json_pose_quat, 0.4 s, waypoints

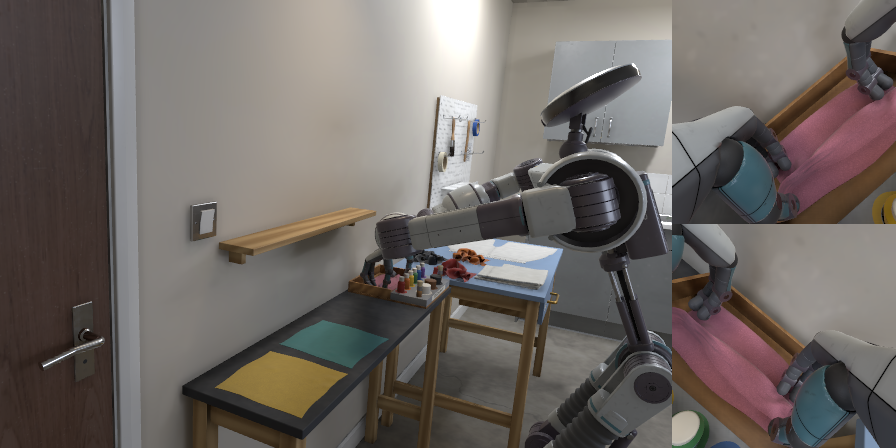R 725 -456 839, -9 -1 -100, 98 16 -9, 32, tips 22 31 153, 30 84 155, 6 84 154. L 737 -258 837, -9 1 -100, -98 18 9, 33, tips 21 -32 153, 30 -85 154, 6 -85 154. Base. Camera 51 1520 1437, 44 -88 -19, -89 -46 6
{"right": {"position": [0.725, -0.456, 0.839], "rotation": [0.031, -0.646, -0.762, 0.032], "gripper": 0.032, "thumb": [0.022, 0.031, 0.153], "index": [0.030, 0.084, 0.155], "middle": [0.006, 0.084, 0.154]}, "left": {"position": [0.737, -0.258, 0.837], "rotation": [0.030, 0.639, -0.768, -0.033], "gripper": 0.033, "thumb": [0.021, -0.032, 0.153], "index": [0.030, -0.085, 0.154], "middle": [0.006, -0.085, 0.154]}, "base": [0.000, 0.000, 0.000]}

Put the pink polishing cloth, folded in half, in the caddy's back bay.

{"right": {"position": [0.729, -0.456, 0.839], "rotation": [0.015, -0.646, -0.763, 0.015], "gripper": 0.015, "thumb": [0.022, 0.039, 0.153], "index": [0.030, 0.077, 0.155], "middle": [0.006, 0.077, 0.154]}, "left": {"position": [0.746, -0.258, 0.837], "rotation": [0.015, 0.640, -0.768, -0.016], "gripper": 0.016, "thumb": [0.021, -0.040, 0.153], "index": [0.030, -0.077, 0.154], "middle": [0.006, -0.077, 0.155]}}
